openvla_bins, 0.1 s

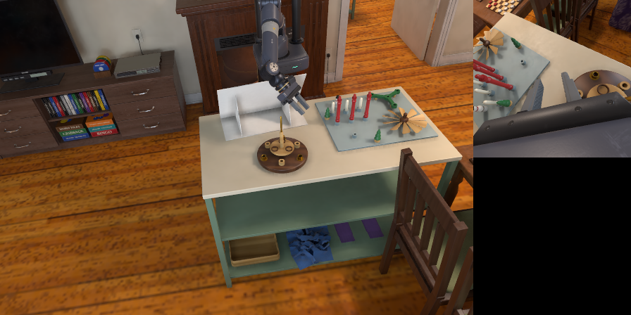R 293 -210 1555, 68 72 11, -55 61 -57, 36. Base. Camera 1112, -11 -74 -67

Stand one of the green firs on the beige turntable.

147 129 130 124 126 122 135 128 128 128
